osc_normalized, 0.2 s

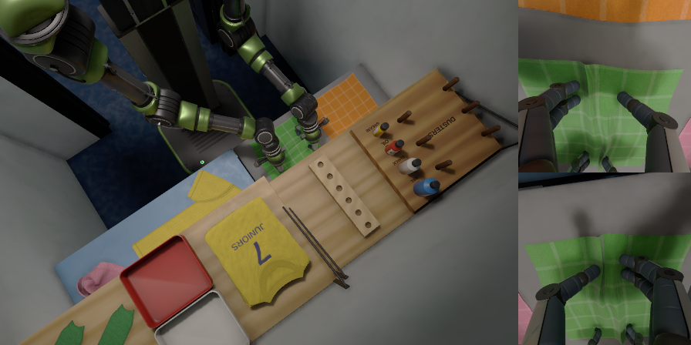R 441 110 -4, 0 0 -100, -100 1 0, 27, tips 0 -15 140, 12 28 145, -12 30 145. L 446 272 -3, 0 0 -100, 100 -5 0, 52, tips 0 27 145, 12 -43 146, -12 -42 146. Base. Camera 664 -109 1376, -16 10 -98, 57 82 0

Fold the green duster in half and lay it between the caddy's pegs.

[-0.002, 0.001, -0.005, 0.000, 0.000, 0.000, 1.00, 0.000, 0.033, 0.000, 0.000, -0.047, -0.004, 0.000, -0.040, -0.008, 0.003, 0.000, -0.002, 0.000, 0.000, 0.000, 0.24, 0.000, -0.007, -0.001, 0.000, 0.000, 0.000, 0.000, 0.000, 0.000, 0.000, 0.000, 0.000]
